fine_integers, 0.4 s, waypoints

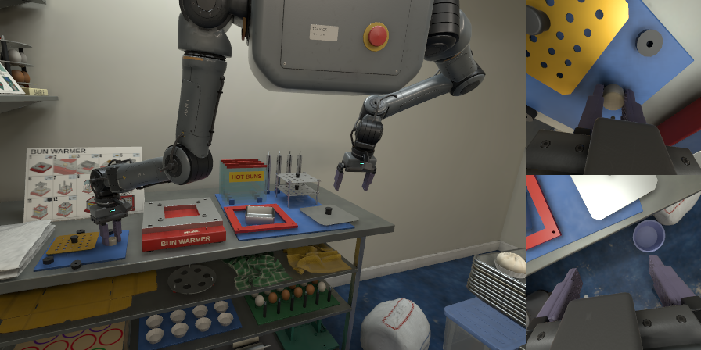R 296 -225 217, 34 1 -94, 0 -100 -1, 94. L 288 579 24, 0 0 -100, 70 -72 0, 28. Base. Camera -614 198 482, 96 -12 -25, -11 -99 5
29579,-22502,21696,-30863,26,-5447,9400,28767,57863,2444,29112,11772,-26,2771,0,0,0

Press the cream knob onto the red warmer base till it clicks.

29578,-22499,21700,-30863,24,-5447,9400,29827,56037,5988,29125,11783,-8,2,-1,4,1
